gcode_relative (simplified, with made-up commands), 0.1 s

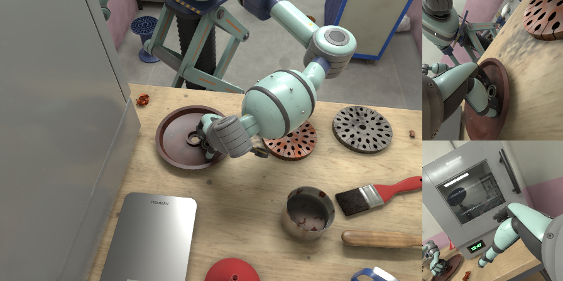R 447 -85 224, 5 93 -36, 96 5 27, 96, tips 15 -12 123, 21 106 124, 4 106 125, -13 107 122. L 402 447 6, 26 -26 -93, 71 70 1, 19, tips 17 -23 107, 17 -70 108, 6 -44 74, -10 -40 66. Camera 685 761 650, -39 -41 -83, -70 72 -2

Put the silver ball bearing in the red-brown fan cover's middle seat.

T2 G91 G1 X0.0 Y0.0 Z0.0 A0.0 B0.0 C0.0 S15.0
